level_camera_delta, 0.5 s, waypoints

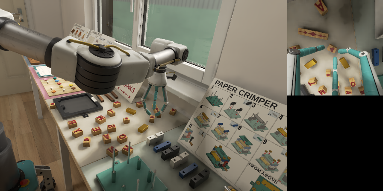R 86 438 725, 0 100 0, -13 0 -99, 40, tips 0 -44 199, 15 9 199, -15 9 199. Base. Camera 495, 4 44 90, 100 -9 0

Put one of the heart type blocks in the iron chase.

R497533495500500500501t500500500i500500500m500500500 B500501500
